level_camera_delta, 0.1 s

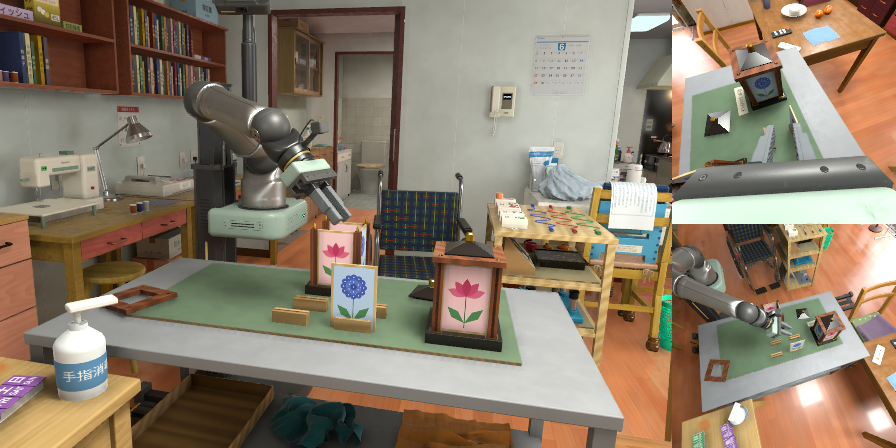R 10 181 950, 62 71 -35, -49 0 -87, 25. Base. Camera 395, 0 20 98, 100 -2 0

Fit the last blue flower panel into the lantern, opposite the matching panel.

R494513480500482500500 B500500500
